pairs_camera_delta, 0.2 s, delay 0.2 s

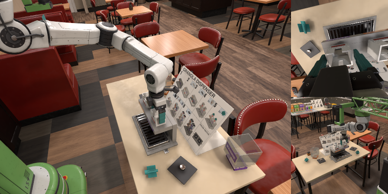R 61 83 829, 9 77 63, -33 -58 75, 88. Base. Camera 1549, -9 -77 -63

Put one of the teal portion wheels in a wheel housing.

position x=-2 y=-9 z=-8 rotation rx=+0.0 ry=-0.1 rz=+0.0 | base forward=+0 left=+0 turn_left=+0.0
